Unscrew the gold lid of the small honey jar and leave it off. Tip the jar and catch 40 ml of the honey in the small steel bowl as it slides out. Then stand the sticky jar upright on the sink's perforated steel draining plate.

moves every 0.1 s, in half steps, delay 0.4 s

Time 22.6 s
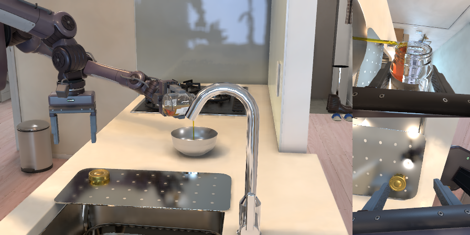C515 R431590532500600500400500493084e373490493 L502579587541500409502400501068e403562684

hold
hold
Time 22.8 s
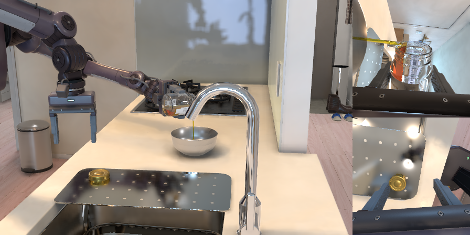C515 R431590532500600500400500493084e373490493 L502579587541500409502400501068e403562684

hold
hold
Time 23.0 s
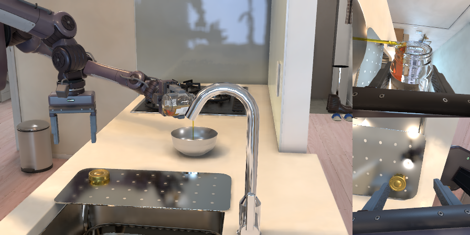C515 R431590532500600500400500493084e373490493 L502579587541500409502400501068e403562684

hold
hold
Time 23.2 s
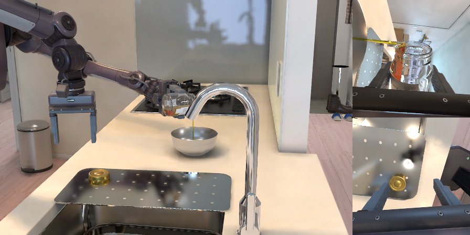C515 R431590532500600500400500493084e373490493 L502579587541500409502400501068e403562684

L496500498503498493500
L495504496509494488500
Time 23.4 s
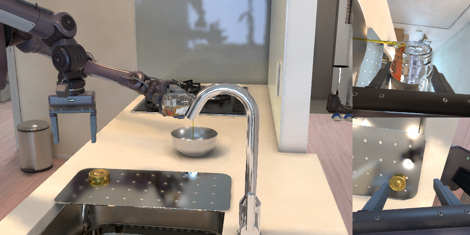C515 R431590532500600500400500493084e373490493 L502579587541500409502400501068e403562684

L494508494514492480500
L494510494518492472500
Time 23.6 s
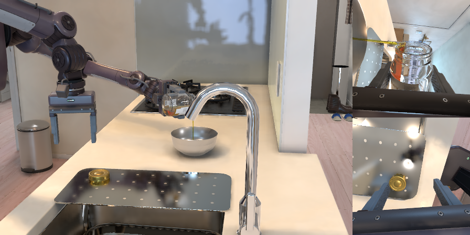C515 R431590532500600500400500493084e373490493 L502579587541500409502400501068e403562684

L494514494522494470500
L493512497522498470500
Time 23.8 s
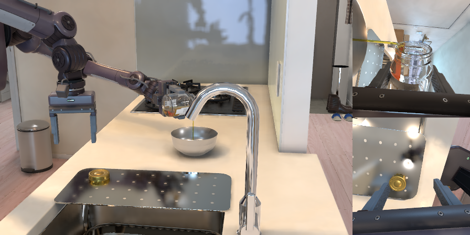C515 R431590532500600500400500493084e373490493 L502580587542500409499400499068e403562684

L494506499521500469500
L494502499521500469500
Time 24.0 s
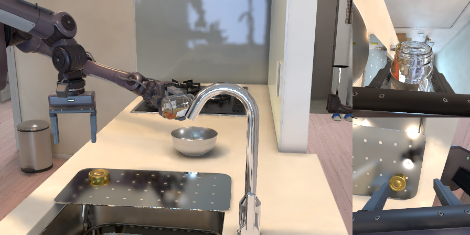C515 R431590532500600500400500493084e373490493 L501581586545502411490401493068e402562685

L496498498522500470500
L497492499522500470500
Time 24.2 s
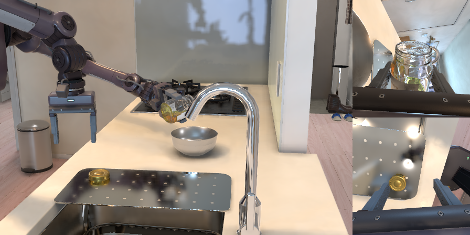C515 R431590532500600500400500493084e373490493 L501583586547504412480403484068e402561685

L498494501522500470500
L498498497521500469500
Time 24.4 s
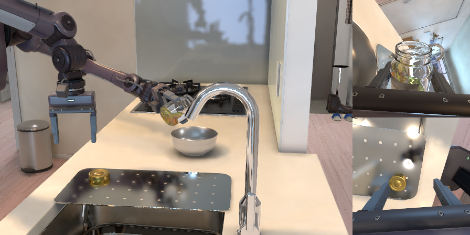C515 R432590532500600500400500493084e373490493 L501584586548506412468408476068e402560686

L494498478521502469500
L488496458519506470500
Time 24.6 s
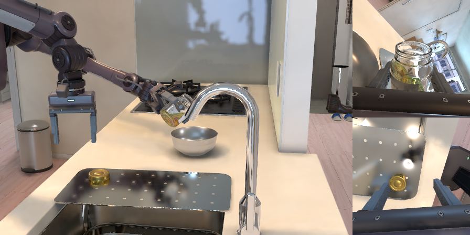C515 R432590532500600500400500493084e373490493 L501584586549508413458415469068e403558686

R496498498 L481494439519508470500
L477496425518510468500
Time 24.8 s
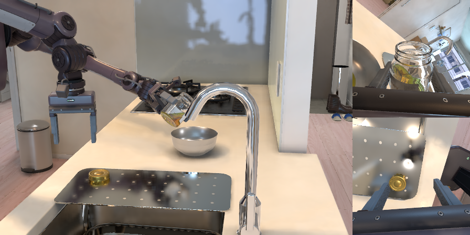C515 R431590532500600500400500493084e373490493 L501584586550510414449423462068e403557687

L477498420516510469500
L477502420516510469500
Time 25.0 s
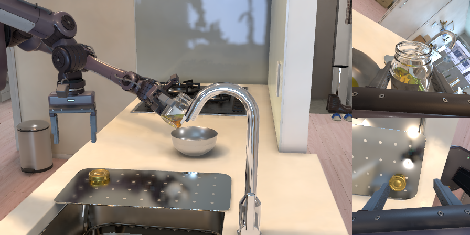C515 R431590532500600500400500493084e373490493 L501584583550511414440433457068e404556687

L476506423518510468500
L476512423518510468500
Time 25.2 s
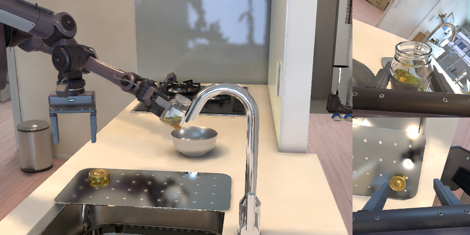C515 R431590532500600500400500493084e373490493 L499584576548511413431444455068e406558684

L478518422517510471500
L477524420517510471500
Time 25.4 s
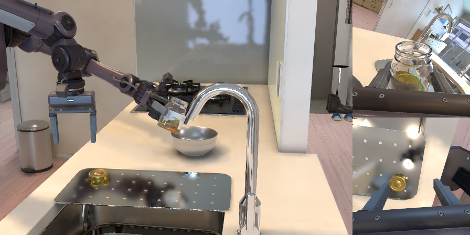C515 R431590531500600500400500493084e373490493 L497584567546511412423455454068e409560680

L475530414517514471500
L472536409514516473500
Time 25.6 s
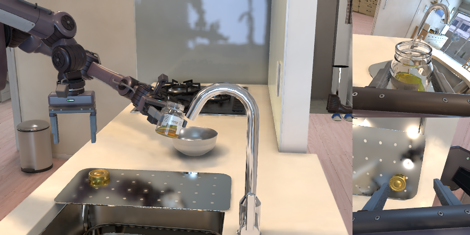C515 R431590532500600500400500493084e373490493 L495585558544512411417469455068e411562676

L472542412508518483500
L473550422503520493500
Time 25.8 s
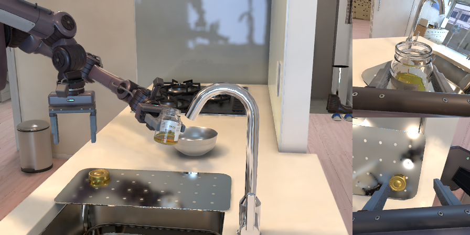C515 R431590532500600500400500493084e373490493 L493588549542513410412481456068e414564671

L482554452501514497500
L490552480
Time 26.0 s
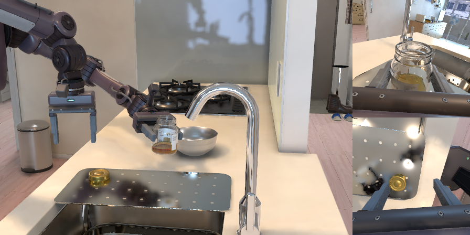C515 R431590532500600500400500493084e373490493 L491592540538514409408494461068e417566664

L493538497500502500500
L496522500
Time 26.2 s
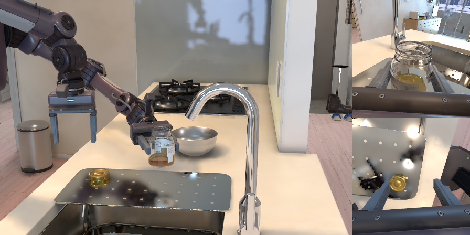C515 R431590532500600500400500493084e373490493 L488597530532515407406499467068e419568656

L498514501
L498510501
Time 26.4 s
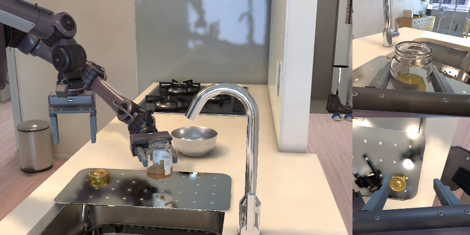C515 R431590531500600500400500493084e373490493 L487604525528515405404500471068e420569650

L498504501
hold
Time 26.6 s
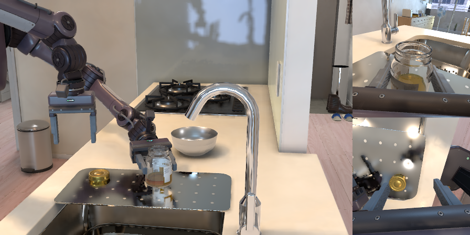C515 R431590532500600500400500493084e373490493 L487607525528515405404500472068e420571647

L496504500
hold
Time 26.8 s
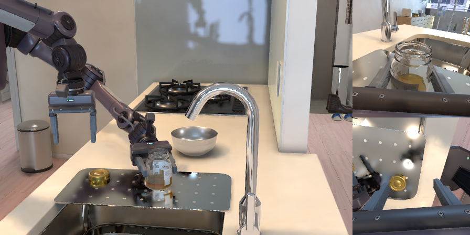C515 R431590532500600500400500493084e373490493 L487609525528515405404500472068e420571647

L497498499500500500500
hold
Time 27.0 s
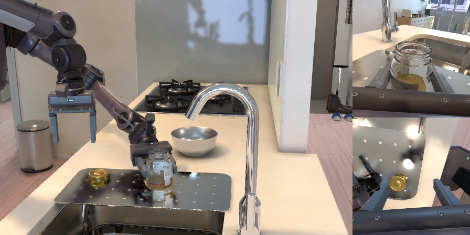C515 R431590532500600500400500493084e373490493 L487609525528514405404500472068e419571646

hold
hold
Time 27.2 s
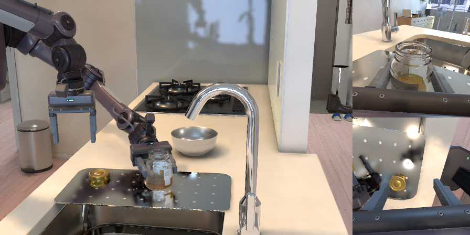C515 R431590532500600500400500493084e373490493 L487609525528514405404500472068e419571646

hold
hold
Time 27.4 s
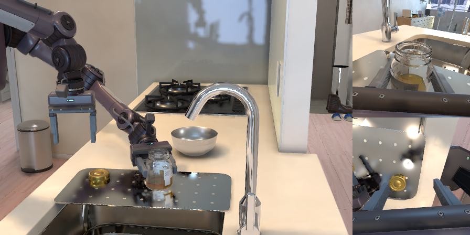C515 R431590532500600500400500493084e373490493 L487609525528514405404500472068e419571646

hold
hold
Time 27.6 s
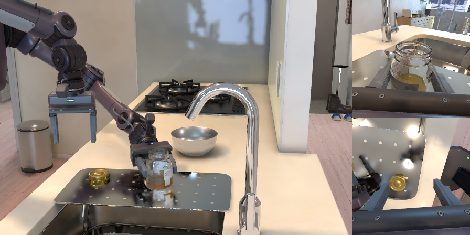C515 R431590532500600500400500493084e373490493 L487609525528514405404500472068e419571646

L497496499500500500524
L497498499
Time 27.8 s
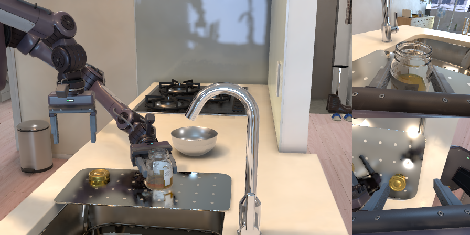C515 R431590532500600500400500493084e373490493 L487609525528514405404500472068e419571646

hold
hold
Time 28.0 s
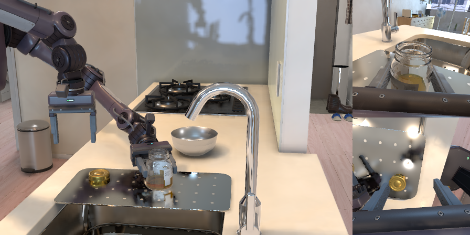C515 R431590532500600500400500493084e373490493 L487609525528514405404500472068e419571646

hold
hold
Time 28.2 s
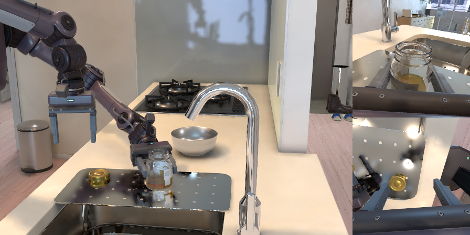C515 R431590532500600500400500493084e373490493 L487609525528514405404500472068e419571646

L497498499500500500508
L495494508
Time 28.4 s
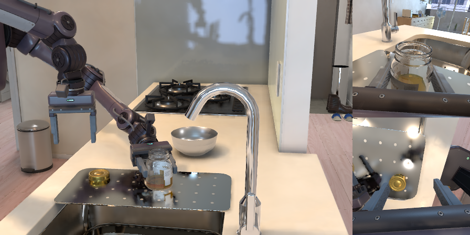C515 R431590532500600500400500493084e373490493 L487609525528514405404500472075e419571646

L493490519503500501510
L488476533
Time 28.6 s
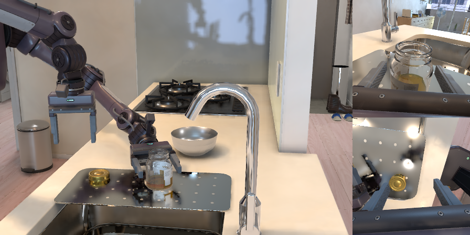C515 R431590532500600500400500493084e373490493 L487609525528514405404500472092e419571646

L483458545506500501500
L482442551514500503500
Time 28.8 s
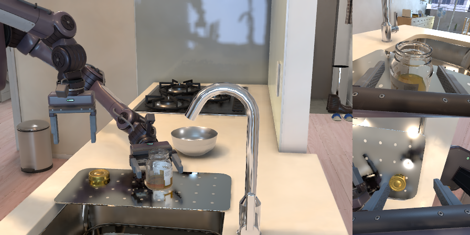C515 R431590532500600500400500493084e373490493 L487609525528514405404500472100e419571646

L483428548520500506500
L487424543526500508500
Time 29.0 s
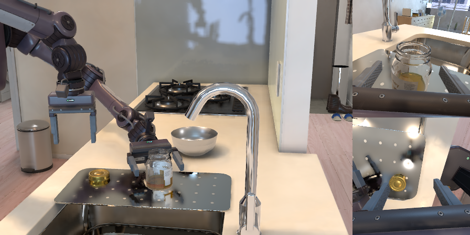C515 R431590531500600500400500493084e373490493 L486608528528516405404500472110e419571649

L486426539528500507500
L488440531522500505500
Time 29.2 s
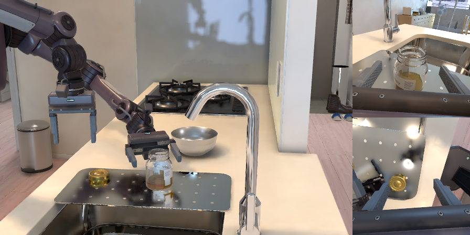C515 R431590532500600500400500493084e373490493 L484603533528519406404500472110e419569655

L490460522515500505500
L494478513
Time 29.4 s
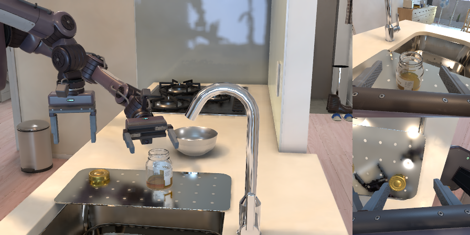C515 R431590532500600500400500493084e373490493 L483594539528527408404500471110e420563663

L498490504503502501500
L497496499
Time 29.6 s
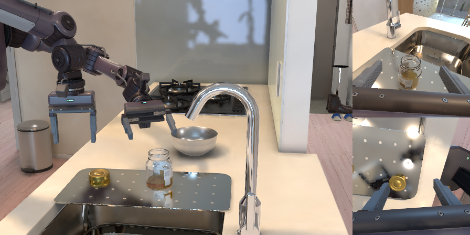C515 R431590532500600500400500493084e373490493 L481587543527537411404501471110e421556668

hold
hold
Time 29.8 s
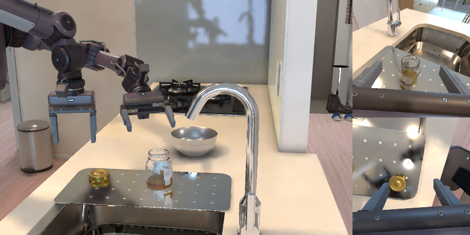C515 R431590532500600500400500493084e373490493 L481583545527541413404500471110e422553670

hold
hold
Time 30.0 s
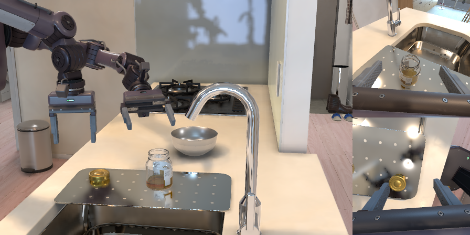C515 R431590532500600500400500493084e373490493 L481583545526542413404500472110e422552670

hold
hold
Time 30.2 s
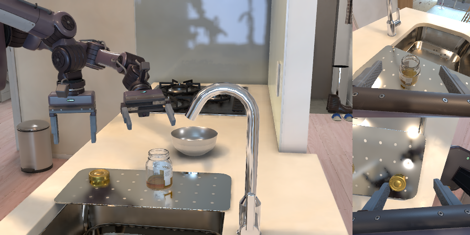C515 R431590532500600500400500493084e373490493 L481583545526542413404500472110e422552670

hold
hold
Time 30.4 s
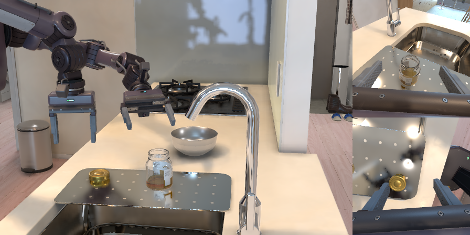C515 R431590532500600500400500493084e373490493 L481583545526542413404500472110e422552670

hold
hold
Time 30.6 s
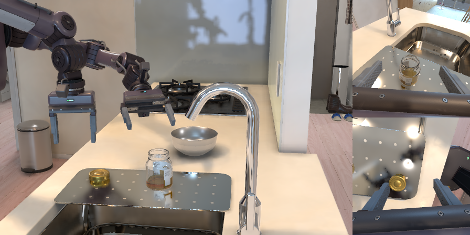C515 R431590532500600500400500493084e373490493 L481583545526542413404500472110e422552670

hold
hold
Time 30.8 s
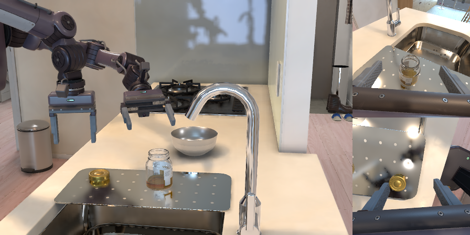C515 R431590532500600500400500493084e373490493 L481583545526542413404500472110e422552670

hold
hold
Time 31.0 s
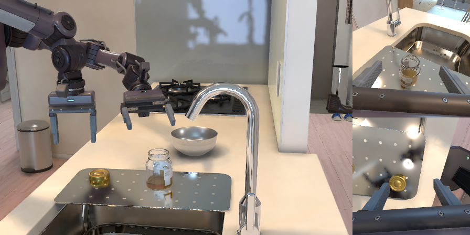C515 R431590532500600500400500493084e373490493 L481583545526542413404500472110e422552670

hold
hold
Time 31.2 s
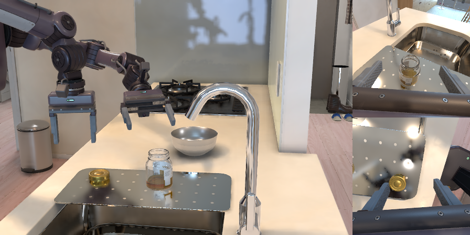C515 R431590532500600500400500493084e373490493 L481583545526542413404500472110e422552670

hold
hold
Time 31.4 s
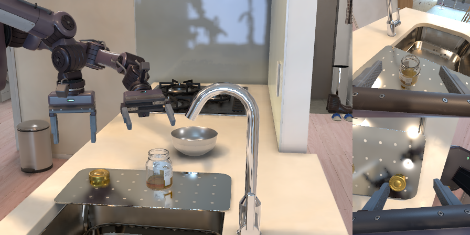C515 R431590532500600500400500493084e373490493 L481583545526542413404500472110e422552670

done
